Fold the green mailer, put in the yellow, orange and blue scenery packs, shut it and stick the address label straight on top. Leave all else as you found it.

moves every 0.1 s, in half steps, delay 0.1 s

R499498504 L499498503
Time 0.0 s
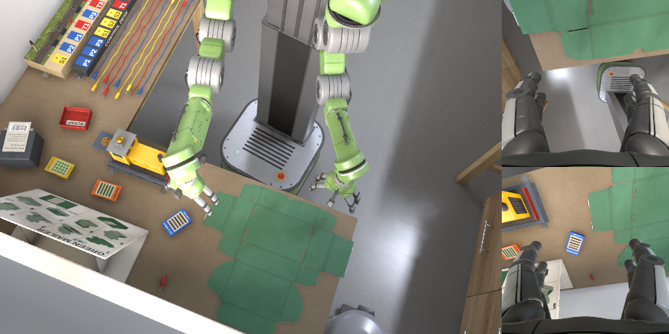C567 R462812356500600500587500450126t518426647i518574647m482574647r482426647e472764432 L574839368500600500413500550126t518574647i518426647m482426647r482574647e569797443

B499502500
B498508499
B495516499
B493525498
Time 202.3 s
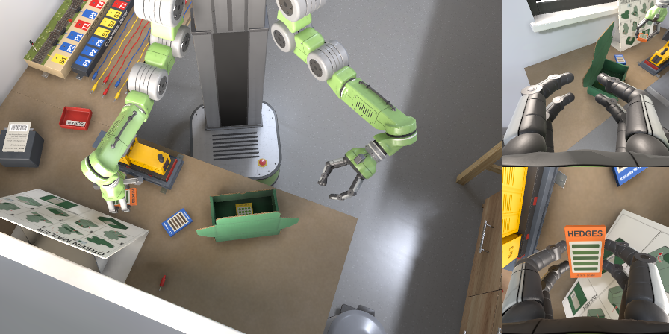C567 R406834361498600499520499402050t518468646i518534646m482533646r482467646e428781436 L561796358428547449442500582034t519525647i518475646m482475647r482525646e561773452

R606492481498446501500
R609490484500446500500
R609492489500446500500e537508491 Le501498497
R608494493498446501500
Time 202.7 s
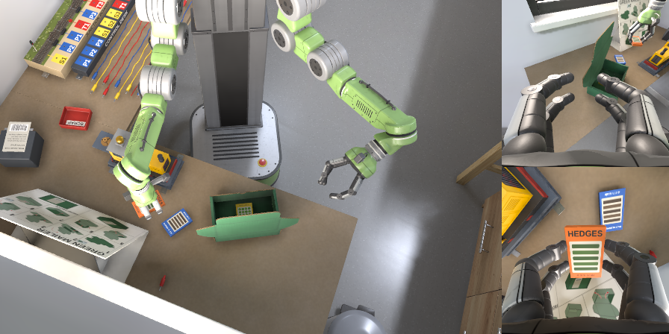C567 R428833356497600497556499417050t518468646i518534646m482533646r482467646e435781435 L561796358428547449442500582034t519525647i518475646m482475647r482525646e561773452

R609496495498446501500
R609498495497446499500
R607502496496448499500
R604506494493448498500
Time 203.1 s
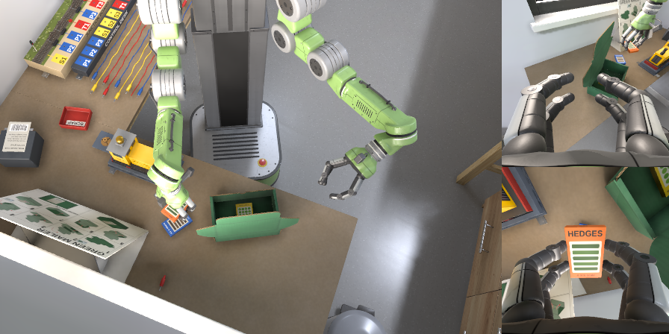C567 R451833354498600494583498445050t518468646i518534646m482533646r482467646e443783434 L561796358428547449442500582034t519525647i518475646m482475647r482525646e561773452

R604508492491448499500
R607510497493450498500
R608510504496454501500
R608508510499458503500
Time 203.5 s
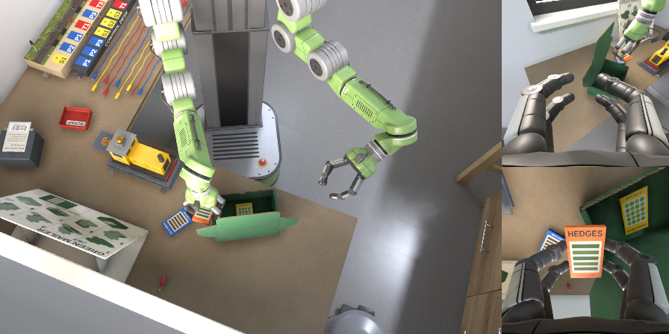C567 R470834353500599490596497474050t518468646i518534646m482533646r482467646e450785433 L562796358428547449442500582034t519525647i518475646m482475647r482525646e561773452

R607508513501460502500
R607510513501462502500
R600516513501464502500
R565540509503476503500
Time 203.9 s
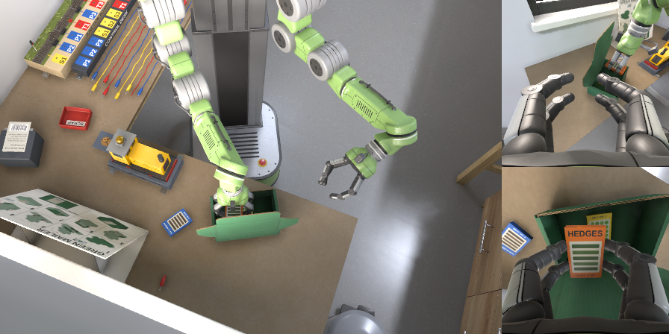C567 R492836355501600490600499503050t518468646i518534646m482533646r482467646e460784430 L562796358428547449442500582034t519525647i518475646m482475647r482525646e561773452

R529564502506490500500
R504572499506498500500
R497564497506500498500
R495552498504500499500
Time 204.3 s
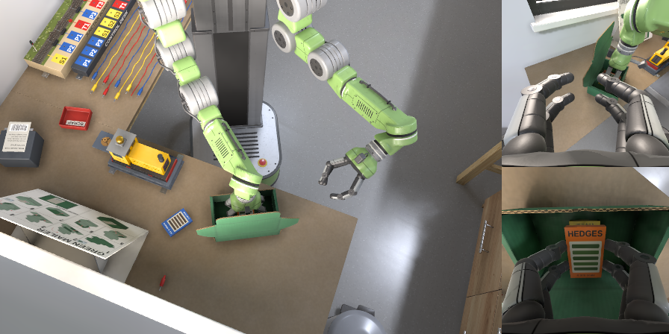C567 R502848355500600494599501514050t518468646i518534646m482533646r482467646e465786427 L562796358428547449442500582034t519525647i518475646m482475647r482525646e561773452

R497538499502500499500
R498520501 L499498503
hold
hold
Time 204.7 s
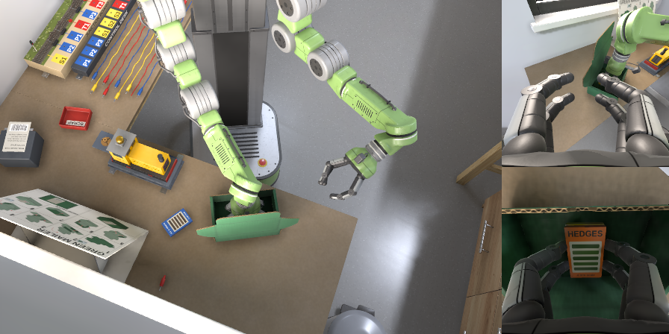C567 R502856354500600497599500514050t518468646i518534646m482533646r482467646e465788425 L562796358428547449442500582034t519525647i518475646m482475647r482525646e561773452

hold
hold
R496500501
R494500502 L496498501
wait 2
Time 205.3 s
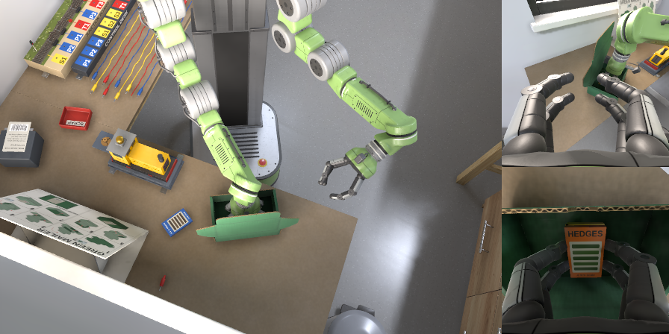C567 R501856354500600496599500514050t518468646i518534646m482533646r482467646e465788425 L562796358428547449442500582034t519525647i518475646m482475647r482525646e561773452

L496498501
hold
Rt500508499i500488498m500487498r500513498
Rt500503500i500496500m500496500r500504500
Rt500499500i500501500m500501500r500499500
Rt500499500i500501500m500501500r500499500
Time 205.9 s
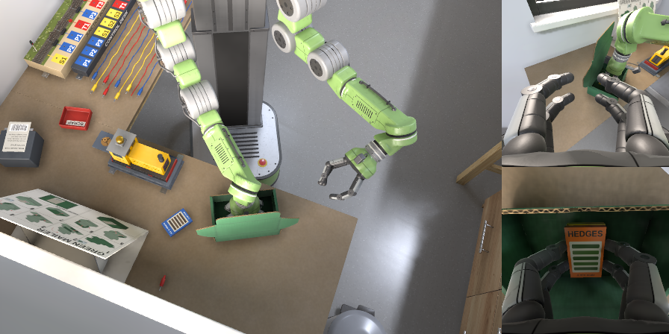C567 R501856355500600497599500514051t518467646i518534646m482534647r482467647e465788425 L561796358428547449442500582034t519525647i518475646m482475647r482525646e561773452

Rt500498500i500501500m500501500r500498500
Rt500498500i500502500m500502500r500498500
Rt500494500i500505500m500505500r500494500
Rt500493500i500507500m500506500r500494500
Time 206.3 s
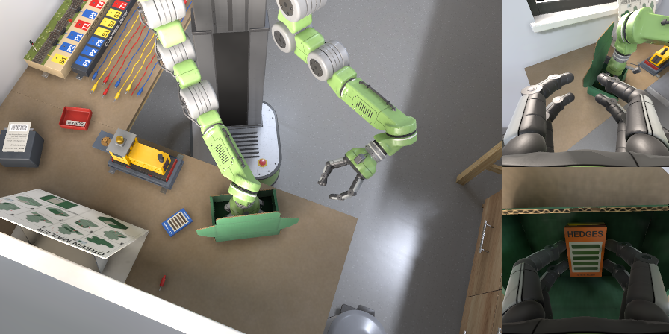C567 R501856355500600496599500514056t518465646i518536646m482536647r482464647e465788425 L561796358428547449442500582034t519525647i518475646m482475647r482525646e561773452

Ri500504500
hold
hold
R499496503r500499500
R497490503
